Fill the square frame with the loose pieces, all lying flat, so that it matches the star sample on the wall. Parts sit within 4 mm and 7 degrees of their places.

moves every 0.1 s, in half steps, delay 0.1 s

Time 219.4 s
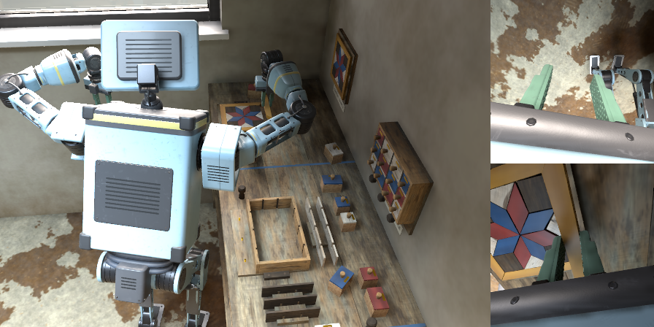C542 R527781658494600499599506510020e555742587 L361773641500600500592500461049e296728599

R498534501500496506500
R500512500
R500500500
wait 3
R499498498
hold
hold
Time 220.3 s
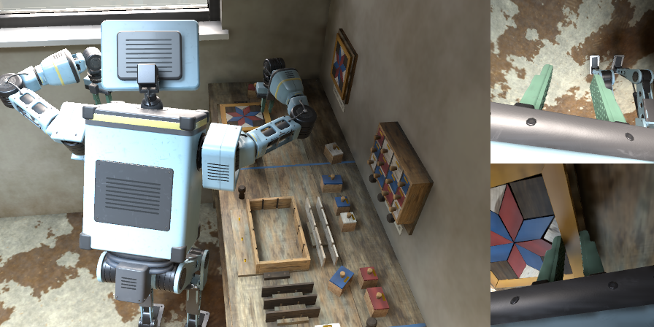C542 R527787659489599499599511513020e555746586 L361773641500600500592500461049e296728599

hold
R502506499
R502512499503502501500
R500518500
R497518499
R493512498
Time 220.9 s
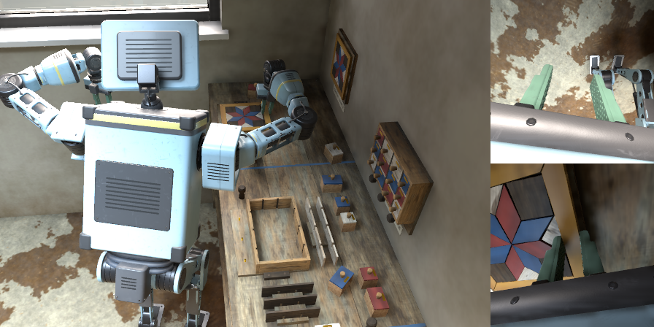C542 R527789658489599500599511512020e556747585 L361773641500600500592500461049e296728599

R489504499
hold
hold
R500504500
R500506500
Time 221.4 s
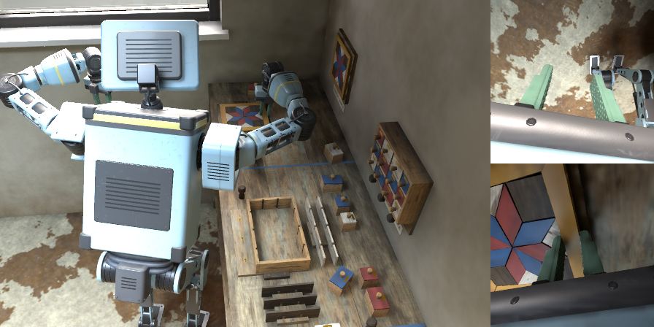C542 R525791658489599500599511512020e556748585 L361773641500600500592500461049e296728599

hold
hold
hold
R500500500500500500510
R500500500500500500506
hold
